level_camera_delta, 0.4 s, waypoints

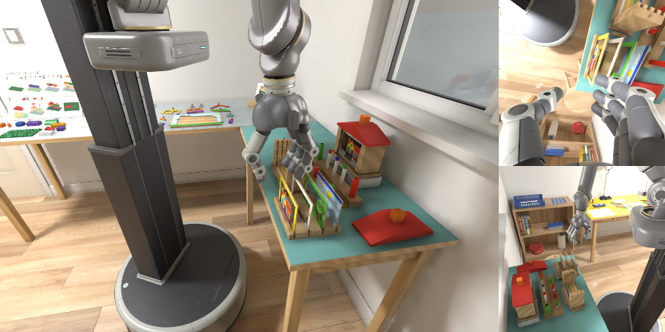R 70 282 456, 8 100 3, 94 -8 34, 55, tips 0 -47 176, 30 31 178, 0 31 178, -30 31 178. Base. Camera 500, 0 52 86, 100 0 0

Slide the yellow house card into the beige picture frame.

R531544549501521498471t500519500i500488500m500488500r500488500 B500500500
